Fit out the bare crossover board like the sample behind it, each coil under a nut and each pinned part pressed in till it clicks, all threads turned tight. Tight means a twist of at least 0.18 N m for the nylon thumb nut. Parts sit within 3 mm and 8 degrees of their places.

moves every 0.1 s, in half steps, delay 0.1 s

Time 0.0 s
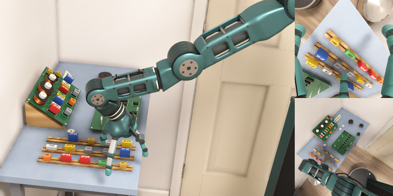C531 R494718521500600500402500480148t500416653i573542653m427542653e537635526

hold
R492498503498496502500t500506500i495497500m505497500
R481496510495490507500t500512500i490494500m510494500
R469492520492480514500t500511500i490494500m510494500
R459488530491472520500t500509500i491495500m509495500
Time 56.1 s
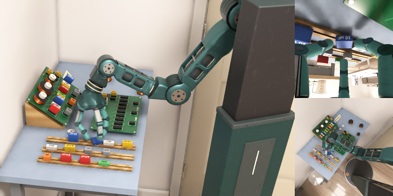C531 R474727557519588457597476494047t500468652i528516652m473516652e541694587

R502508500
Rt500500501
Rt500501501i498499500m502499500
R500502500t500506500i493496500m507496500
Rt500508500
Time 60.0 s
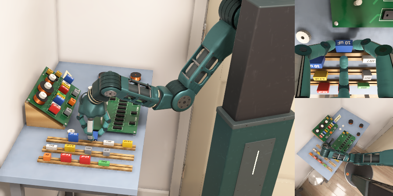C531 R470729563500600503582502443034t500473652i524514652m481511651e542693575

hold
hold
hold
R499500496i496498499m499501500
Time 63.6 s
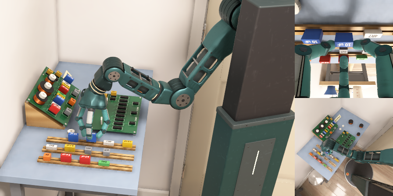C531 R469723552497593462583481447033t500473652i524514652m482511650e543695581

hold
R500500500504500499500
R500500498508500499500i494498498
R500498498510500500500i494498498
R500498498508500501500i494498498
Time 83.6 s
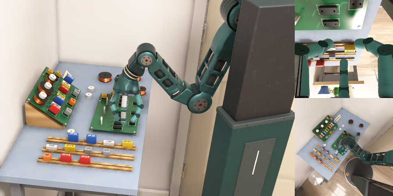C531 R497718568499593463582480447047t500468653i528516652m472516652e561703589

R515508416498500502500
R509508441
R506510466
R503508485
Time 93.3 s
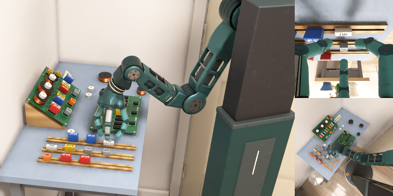C531 R484722552497591458583479448050t500466653i528516652m472516653e554700583

hold
hold
R500514500
R500528500
R498534500
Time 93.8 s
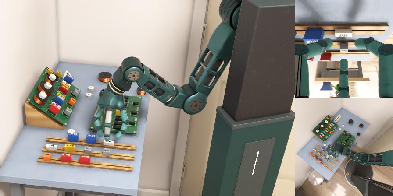C531 R484723552497591458583479448050t500466653i528516652m472516653e555701583

R498530500
R500518500
hold
hold
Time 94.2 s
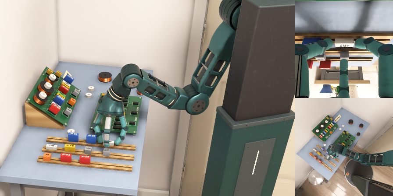C531 R484729552497591458583479448049t500467653i528516652m472516653e557701584

Rt500503500i499499501m503498500
Rt500509500i494496501m508496500
Rt500506500i496497500m504498500
Rt500510497i488493495m513493495
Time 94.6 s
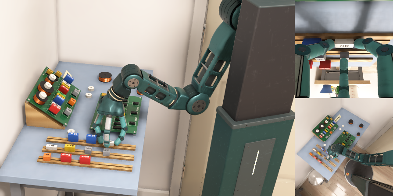C531 R484729552497591458583479448041t500472653i526515653m476514653e558702584

R500500500t500521490i473484485m526485485
Rt500533481i461477471m537479471
Rt500533480i460477470m529483476
Rt500529484i464479476m510494494
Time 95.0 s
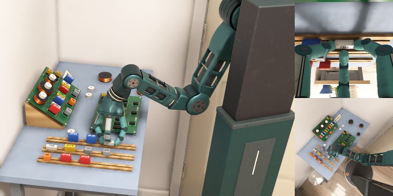C531 R484729552497591458583479448023t500475651i524514651m506497634e558702584

Rt500523489i470483483m490506513
R500498500t500516494i477487490m481511519
R500496500t500514495i480489491m483510513
R500492500i481489492m491505505
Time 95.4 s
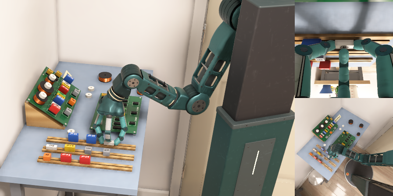C531 R484729552497591458583479448020t500474653i524514652m499500643e558702584

R500488500t500512495i485492494m494503502
R500488500t500511495i487493495m495503502
R500490500i486492495m497502502
Rt500513495i484491493m500500499
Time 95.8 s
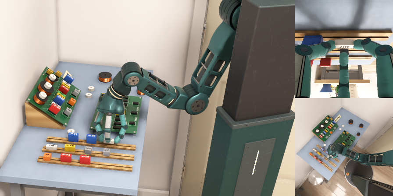C531 R484727552497591458583479448027t500474652i524514652m491505647e557701584

Rt500514494i482490492m503498498
Ri481489491
Rt500515494m503498499
R500496500i480489491m502499499
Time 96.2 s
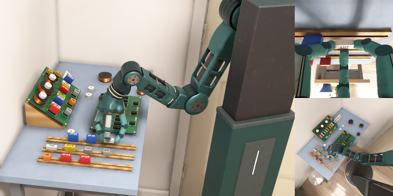C531 R484726552497591458583479448025t500474652i525514652m493504645e556701584

R500484500
R501468504
R503454516
R506450531
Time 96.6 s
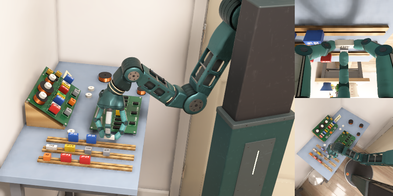C531 R484721553497591458583479448024t500474652i525514652m494503645e555701584

R513466561
R518488588t500514495i481489492m499500501
R523500600
R522504596
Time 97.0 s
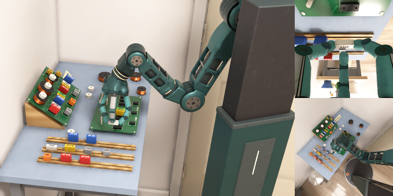C531 R488716568497591458583479448024t500474652i524514652m494503645e554701588

R515518572
R509534547t500513494i482490492m499500500
R504538522i483491492
R501532508t500513495i483491493m499501501
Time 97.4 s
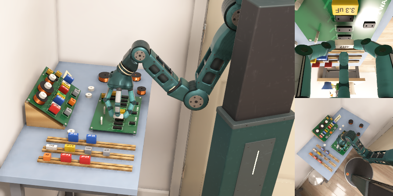C531 R491721581497591458583479448024t500474652i524514652m494504646e560703593

R500518500i483490492m499500500
Rt500514495i482490492
hold
hold
R500500500
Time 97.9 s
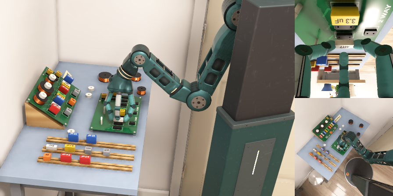C531 R491724582497591458583479448025t500474652i524514652m493504646e562703594

R500504502
R500508502
R500512500
R502516498
R502520498t500515494i481489491m502499499
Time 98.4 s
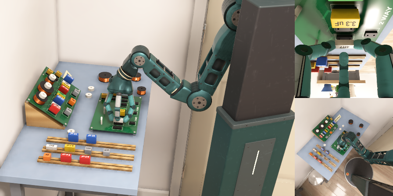C531 R491725582497591458583479448025t500474652i524514652m493504646e563704594

R502526500t500518492i477488489m505497497
R502532500t500521490i474485486m509495494
R502528498t500524488i470483483m510494492
R502524498t500527486i466480479m511494491
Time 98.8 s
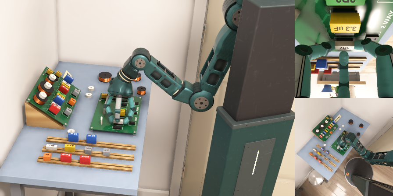C531 R491727582496591458583480448021t500475652i524514651m497502643e565704593

R500514498t500531483i462478474m512493490
R500504498t500532482i460477472m514492488
R500498500
R500494500i461477472
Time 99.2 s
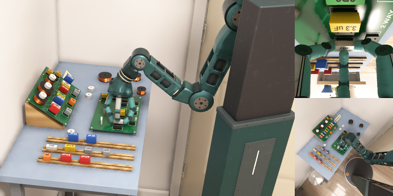C531 R491727582496591459583479447018t500475651i524514651m500500642e564704593

R500494500t500531483i461478473m512493488
R500494500i462478474m511494489
Rt500530484i463479475m510494490
Rt500529485i464479476m501500500
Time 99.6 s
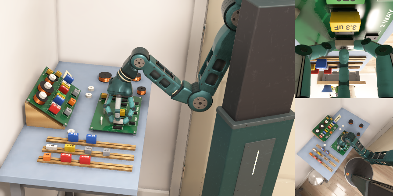C531 R491726582497591458583479448024t500475651i524514651m507496636e564704594

Rt500522490i472483484m497502504
R500498500t500508497i489494496m498501501
R500500500t500499500i500500501m500500499
Ri501500500
